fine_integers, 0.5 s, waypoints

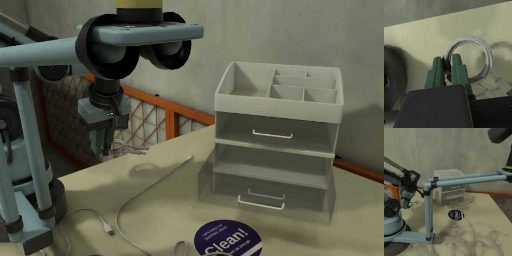R 182 16 839, 0 34 -94, 100 0 0, 14. Camera -121 -620 1151, 63 69 -37, 74 -67 0
18169,1550,83917,-20345,-20277,-3621,1432

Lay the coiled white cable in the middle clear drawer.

23102,-16887,90803,-24654,-15655,-4338,0
